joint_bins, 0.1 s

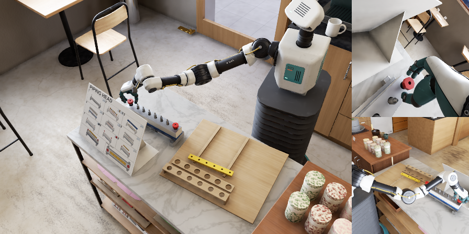R joints 49 51 59 9 -85 48, 465 -728 929, 0 0 -100, 22 -97 0, 42, tips 14 18 124, 24 75 125, 6 76 125, -10 40 62, -21 39 57. Torso joints 264. Base. Camera 1431 194 2160, -57 -38 -73, -50 86 -6

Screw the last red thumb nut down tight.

129 128 127 128 128 128 113 128 128 128 128 128 128 128 128 128 128 128 128 128 128 128 128 128 128 128
